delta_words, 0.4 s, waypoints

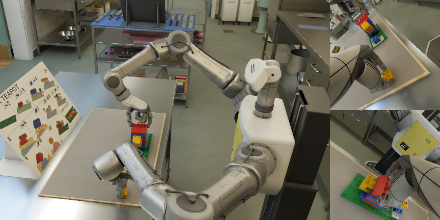R -85 738 1149, 0 100 0, 100 0 -8, 37, tips 13 15 134, 16 88 135, 7 49 68, -11 46 60. L -125 825 835, 0 100 0, -9 0 -100, 12, tips 15 -32 134, 17 -73 135, 7 -47 75, -11 -44 67. Base. Camera 1702, 2 50 87, 100 -3 0

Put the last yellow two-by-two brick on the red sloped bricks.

R down 1 tipaway 0 open 1t500499500i500501500m500499501r500500500 L up 15 away 1 close 12t502479493i502521493m500500496r500499496 B500500500
